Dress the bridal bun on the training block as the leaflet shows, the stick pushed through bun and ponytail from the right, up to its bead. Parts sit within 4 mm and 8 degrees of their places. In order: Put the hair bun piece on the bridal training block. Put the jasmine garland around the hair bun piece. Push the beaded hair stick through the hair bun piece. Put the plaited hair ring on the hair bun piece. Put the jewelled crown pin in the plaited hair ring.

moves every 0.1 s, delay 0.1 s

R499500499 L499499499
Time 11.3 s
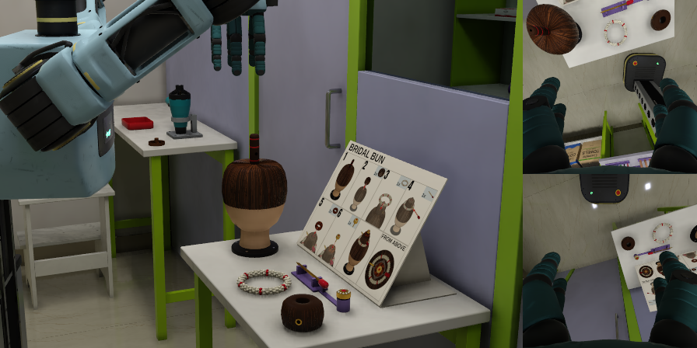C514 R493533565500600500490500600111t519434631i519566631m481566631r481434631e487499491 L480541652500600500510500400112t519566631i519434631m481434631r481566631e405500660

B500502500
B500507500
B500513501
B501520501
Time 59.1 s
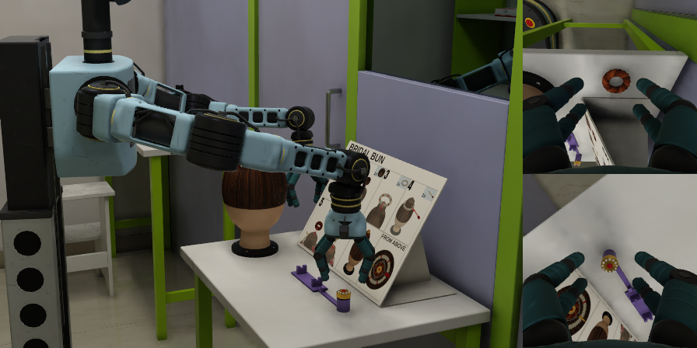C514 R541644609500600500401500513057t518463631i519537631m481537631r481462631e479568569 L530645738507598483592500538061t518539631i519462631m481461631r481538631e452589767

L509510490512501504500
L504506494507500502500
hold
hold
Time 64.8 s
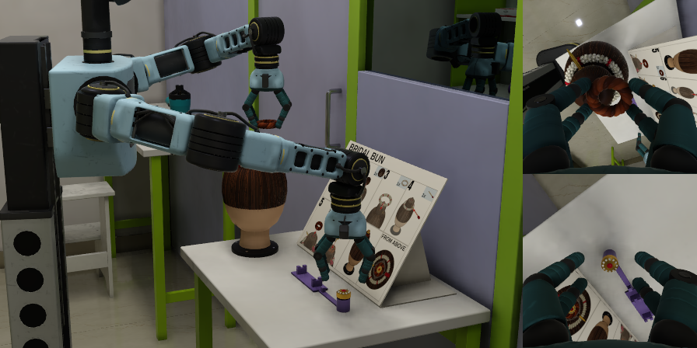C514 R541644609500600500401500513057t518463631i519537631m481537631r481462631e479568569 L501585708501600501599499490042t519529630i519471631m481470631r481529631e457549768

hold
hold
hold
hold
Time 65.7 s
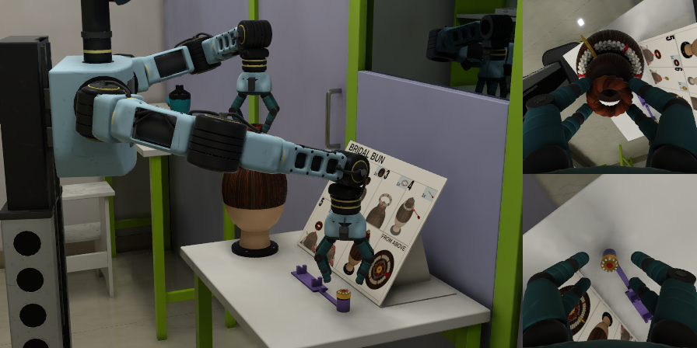C514 R541645610500600500401500513042t518471631i519530631m481530631r481469632e479569570 L495587704500600500599500485042t519529630i519471631m481470631r481529631e457550769

R500527507t500506500i500495500m500494500r500506500 L499515500
R499523504t500502499i500498499m500498499r500503499 L498514500
R499514502t500507498i500489497m500489497r500510497 L498510500
R499507501t500501500i500497500m500497500r500503500
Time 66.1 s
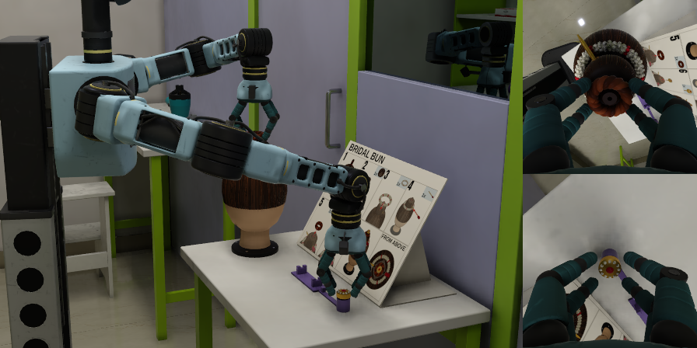C514 R541654613499600500401499514028t518478631i519523631m481523631r481477631e481573574 L495591704499600500599501485042t519529630i519471631m481470631r481529631e457552769

Rt500506499i500491498m500491498r500509498
Rt500499501i500502501m500502501r500499501
Ri500502501r500498501
Rt500497501r500496501
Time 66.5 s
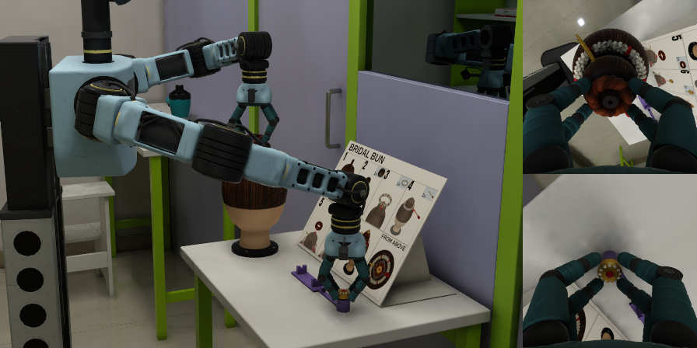C514 R541656613500600500401500514019t518482631i519517630m481517630r481483630e481574574 L494593704499600500599501485042t519529630i519471631m481470631r481529631e457552769

Rt500504501i500497501m500497501r500504501 Lt500495499i500510498m500510498r500491498
Rt500505500r500505500 Lt500499500i500499500m500499500r500499500
Rt500506500i500495500 Lt500502500i500498500m500498500r500502500
Rt500506500i500495500m500495500r500506500 Lt500504500i500496500m500496500r500504500
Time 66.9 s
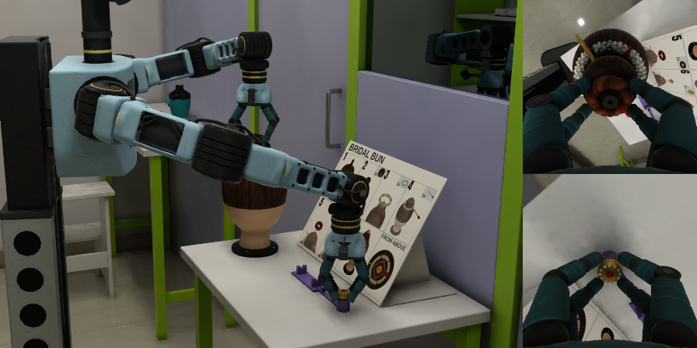C514 R541656613500600500401500514015t518485631i519516631m481516631r481485631e481574574 L495593704499600500599501485044t519530631i519469631m481469631r481530631e457552769

Rt500506500i500495500m500495500r500505500 Lt500507500i500494500m500494500r500507500
Rt500506500i500495500m500495500r500505500 Lt500507500i500493500m500494500r500508500
Rt500501500i500497500m500495500r500505500 Lt500504500i500496500m500496500r500505500
Rt500503499i500497499m500497499r500502499 Lm500499500r500502500
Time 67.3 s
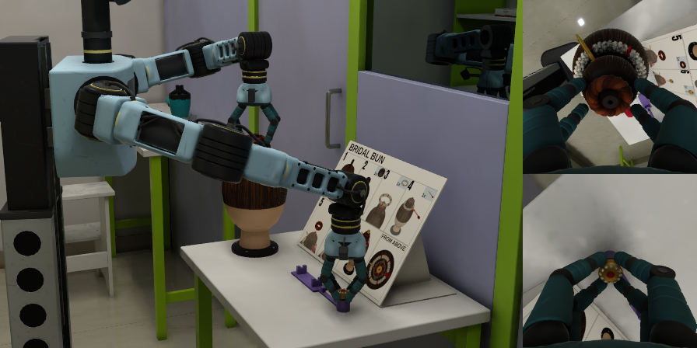C514 R541656613500600500401500514006t519490632i519513632m481512632r481489631e481574574 L495593704499600500599501485057t519537631i519464631m481463631r481536631e457552769

Rt500506497i500493497m500493497r500507497
hold
Ri500493497 Lt500500501
Ri500493497m500494497r500506497
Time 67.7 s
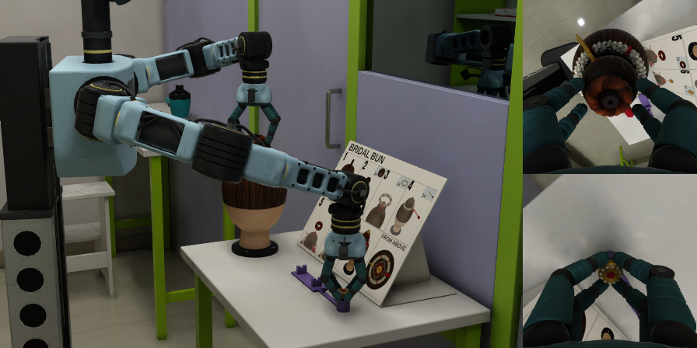C514 R541656613500600500401500514003t519492631i519511631m481510631r481492631e481574574 L495593704499600500599501485058t519537631i519463631m481463631r481537631e457552769

R498493500
R498485500m500494498
R498474501 L499495501
R498466502e498484494 L499488501
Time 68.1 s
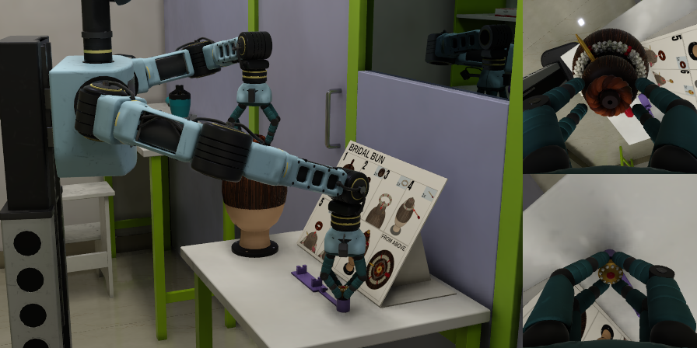C514 R541653613500600500401500514002t519492631i519511631m481510630r481492630e481573574 L495593704499600500599501485058t519537631i519463631m481463631r481537631e457552769

R496462506e498482494 L498478501
R494461511 L497469503
R489461520500499500500 L494467510e491479504
R484458530t500505498i500492497m500493497r500507497 L489472521e483482513
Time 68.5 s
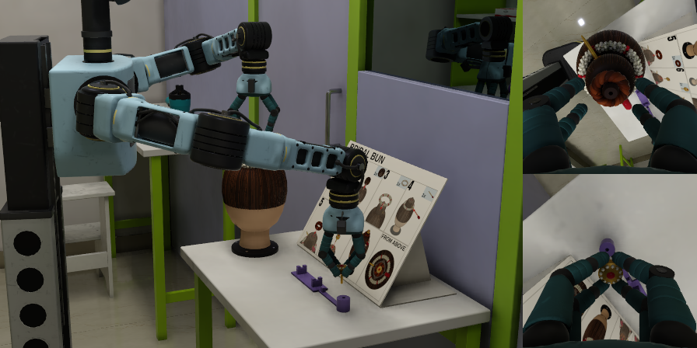C514 R540642616500600500401500514002t519492631i519511631m481509631r481492630e480568571 L494586705499600500599501485058t519537631i519463631m481463631r481537631e457550769

R479455538500498500500t500506498i500491497m500492497r500508497 L482481534e473489524
R476452544 L475488546
R475451547 L471492554
R475450548500498501500 L469494559
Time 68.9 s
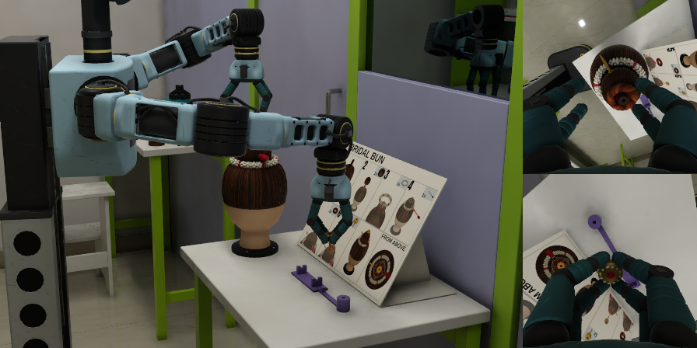C514 R534627627501600500401501512001t520493630i519510631m481509630r481492630e481562572 L489580716500600500599500485058t519537631i519463631m481463631r481537631e449546775

R475450548i500491496m500492496 L469494560
R474451548500498501500e511478525 L468495560
R474451548500498500500 L469495558
R474450548 L470496554
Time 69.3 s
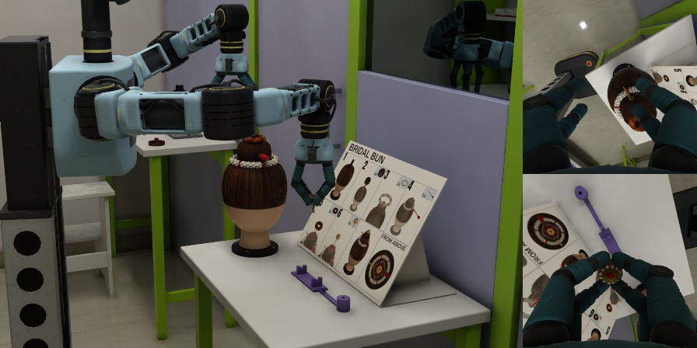C514 R526611643500600500401500511001t520493631i519510631m481509630r481492630e484556578 L479578735500600499599500485058t519537631i519463631m481463631r481537631e433549787

R474450547500498500500 L475496546
R475450547 L481497535
R475452548501498501500 L487498523
R474454549501498501500e504476541
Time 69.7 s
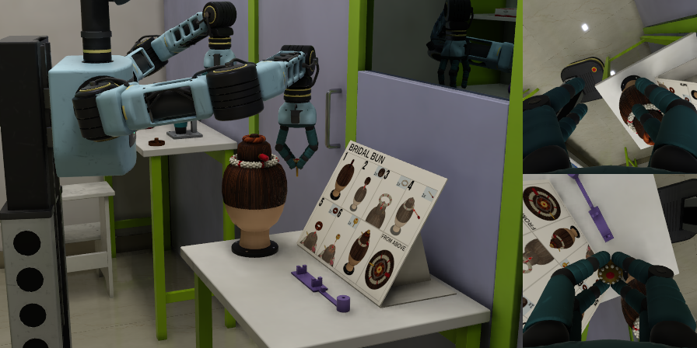C514 R518595659501600500400501509001t520493631i519510631m481508630r481492630e487549587 L471577750500600499599500485058t519537631i519463631m481463631r481537631e417553792

R472460552501498501500e502477545
R470465555500498500500i500492497m500494497r500507497e499477549
R468474558500498500500t499504499i500493498m500495498r500506498
R467482561t499505498i500492497m500494497r500507497 L499499499
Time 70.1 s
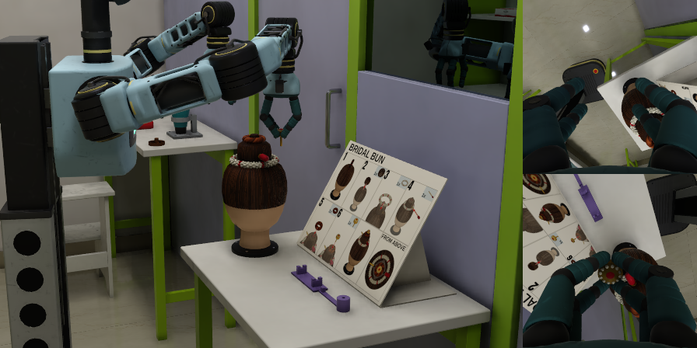C514 R509582676500600500400500507001t520493631i519510631m481509630r481492630e488541602 L470577752499600500599501485058t519537631i519463631m481463631r481537631e415554792

R467491561501498500500m500492497r500508497
R468498559t499506497i500490496r500509496
R472502550
R478503538501499500500e490499536
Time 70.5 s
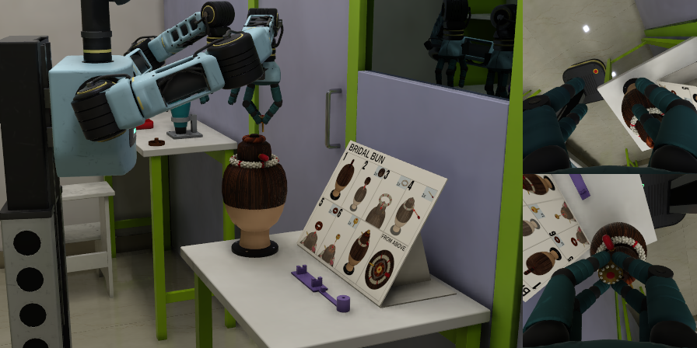C514 R499579696500600499400500505001t520493630i519510631m481509630r481493630e486538620 L470577752499600500599501485058t519537631i519463631m481463631r481537631e415554792

R486503524
R492502512
Rt499503499i500494497m500494498r500505498
hold
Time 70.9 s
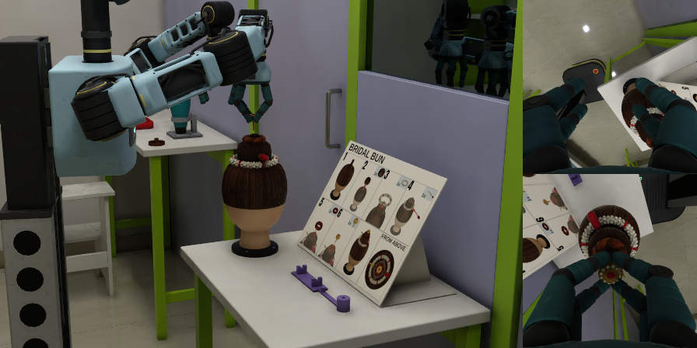C514 R494580705500600500400500504000t520493630i519510631m481509630r481493630e483538630 L470577752499600500599501485058t519537631i519463631m481463631r481537631e415554792

R499499499
hold
hold
hold
L499499498
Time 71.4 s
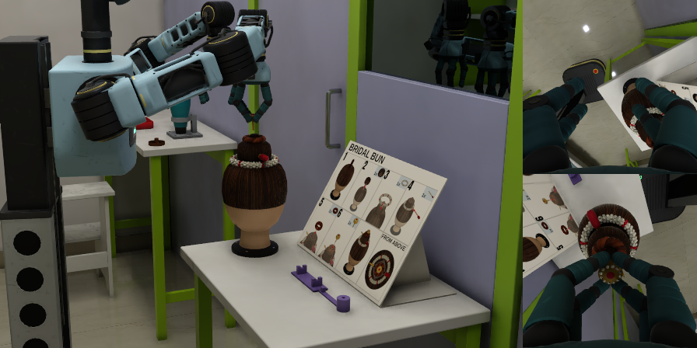C514 R494580705500600500400500504001t519493631i519510631m481509631r481492630e483538630 L470577752499600500599501485058t519537631i519463631m481463631r481537631e415554792

R500500497
hold
L500499498
R499499498
hold
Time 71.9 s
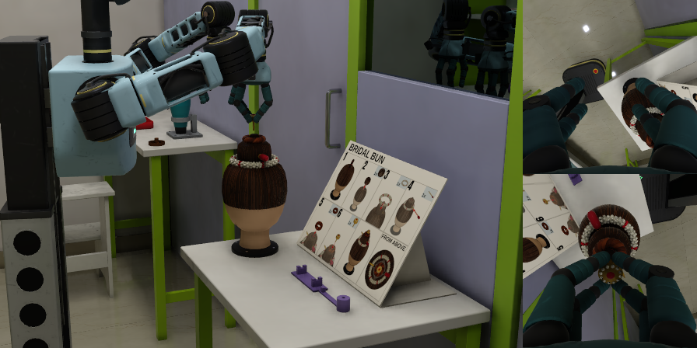C514 R494580704500600500400500504001t519493631i519510631m481509631r481492630e483538629 L470576752499600500599501485058t519537631i519463631m481463631r481537631e415554792

hold
R499500499500497500500
R499501499500493500500
R500502499500489499500
R501503499500487499500
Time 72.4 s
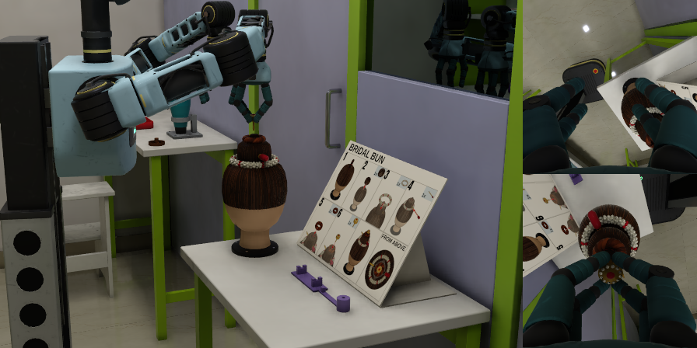C514 R494580704500600500400500501001t519493631i519510631m481509631r481492630e483538630 L470576752499600500599501485058t519537631i519463631m481463631r481537631e415554792

R501506499500488499500
R500508499500491500500
R499512499
R499515499
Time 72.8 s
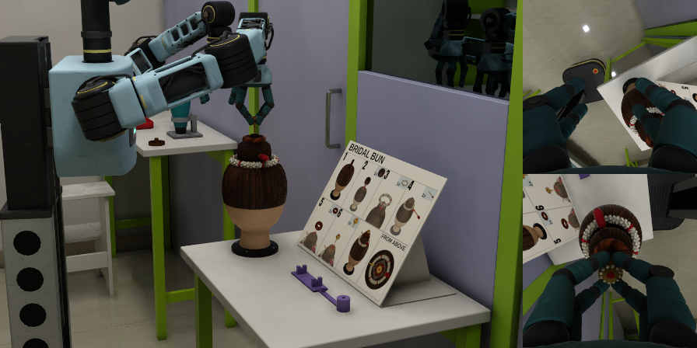C514 R495582705501600500401500488001t519493631i519510631m481509631r481492630e484540630 L470576752499600500599501485058t519537631i519463631m481463631r481537631e415554792

R499516498
R499515498
R499510498
hold
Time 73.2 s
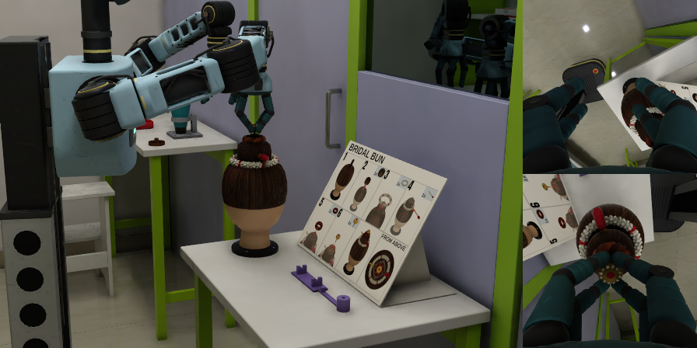C514 R495587705500600500401500486001t519493631i519510631m481509631r481492630e485542629 L470576752499600500599501485058t519537631i519463631m481463631r481537631e415554792

hold
R499500499
hold
hold
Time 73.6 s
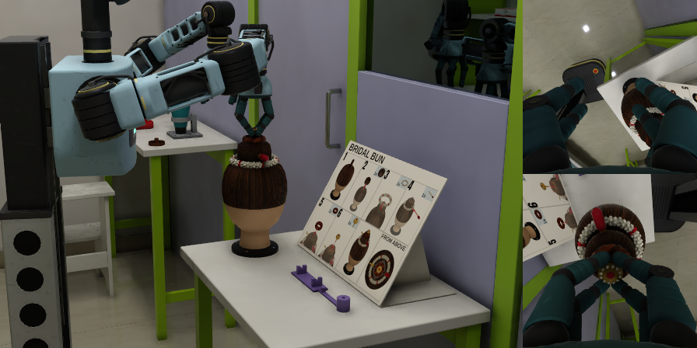C514 R495588704500600500401500486001t519493631i519510631m481509631r481492630e485543629 L470576752499600500599501485058t519537631i519463631m481463631r481537631e415554792

Rt499502499i500495498m500496498r500504498
Rt499494500i500503500m500504500r500495500
Rt499485501i500512501m500513501r500486501
Rt499483501i500515501m500516501r500483501
Rt500485500i500514500m500515500r500485500
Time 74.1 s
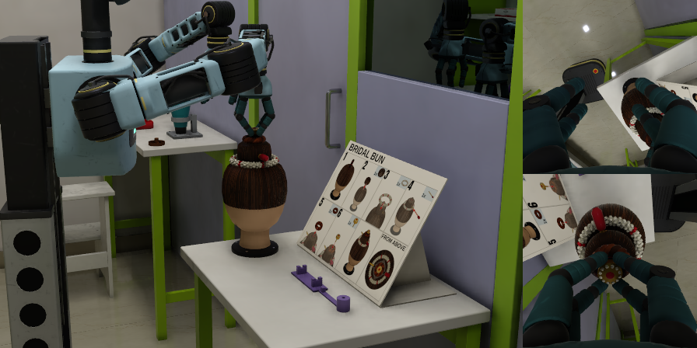C514 R495589705500600500401500486009t519487631i519513631m481512631r481488631e485543629 L470576752499600500599501485058t519537631i519463631m481463631r481537631e415554792

Rt500493500i500507500m500508500r500492500
Rt500498500m500503500r500497500
Rt500501500
R499494499
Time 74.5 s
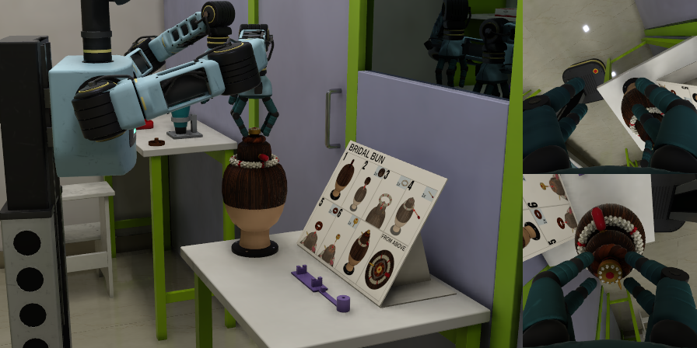C514 R495589705500600500401500486035t519474631i519525631m481526631r481475631e485543629 L470576752499600500599501485058t519537631i519463631m481463631r481537631e415554792

R499486499m500499500e496490502
R500476496e496488501
R502469492500499500500e495484497
R506470480500495500500e500488486
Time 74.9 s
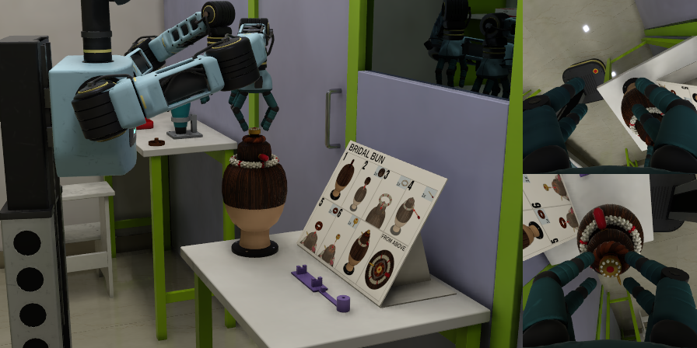C514 R495584704500600500401500486034t519475631i519525631m481525631r481475631e484541629 L470576752499600500599501485058t519537631i519463631m481463631r481537631e415554792

R513478463501490500500
R518487449500486500500
R522493442500484500500 L499499498
R520496446500485500500
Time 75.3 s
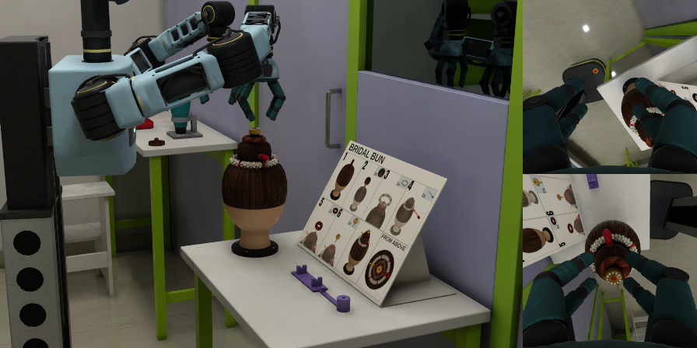C514 R499577693500600501403500476034t519475631i519525631m481525631r481475631e486538621 L470576752499600500599501485058t519537631i519463631m481463631r481537631e415554792

R515498457500488500500e503503465
R509499471499492500500
hold
R502499493499498500500
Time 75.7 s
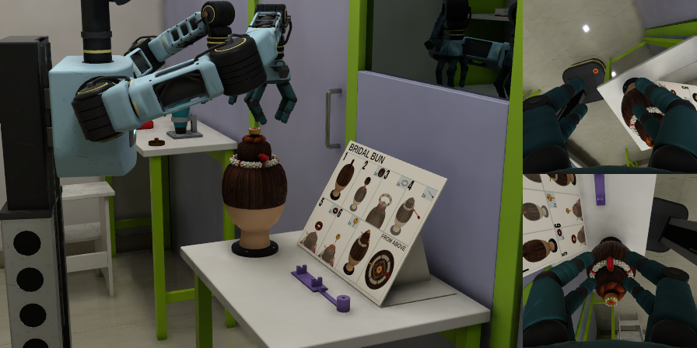C514 R505576680500600501407501463034t519475631i519525631m481525631r481475631e487539608 L470576751499600500599501485058t519537631i519463631m481463631r481537631e415554792

R500500497
hold
hold
hold
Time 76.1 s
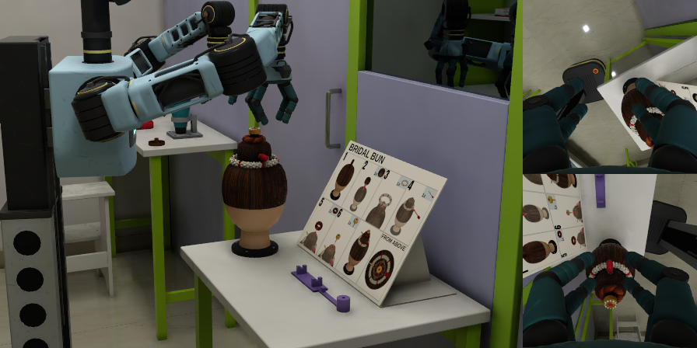C514 R505576679500600500407500462034t519475631i519525631m481525631r481475631e487539607 L470576752499600500599501485058t519537631i519463631m481463631r481537631e415554792

hold
hold
hold
hold
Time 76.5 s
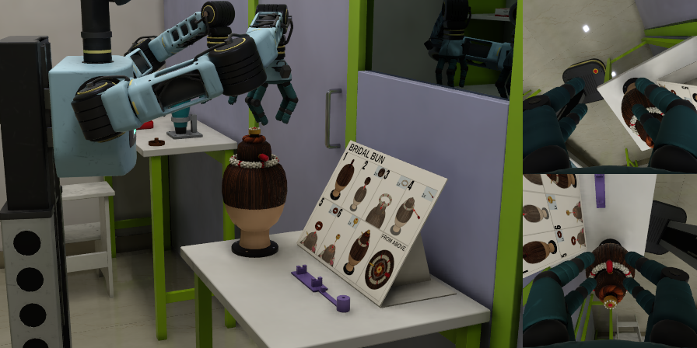C514 R505576679500600500407500462034t519475631i519525631m481525631r481475631e487539607 L470576752499600500599501485058t519537631i519463631m481463631r481537631e415554792

hold
hold
hold
hold
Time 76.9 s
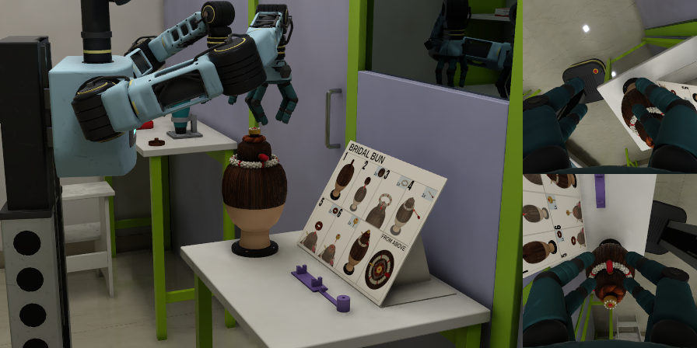C514 R505576679500600500407500462034t519475631i519525631m481525631r481475631e487539607 L470576752499600500599501485058t519537631i519463631m481463631r481537631e415554792

done
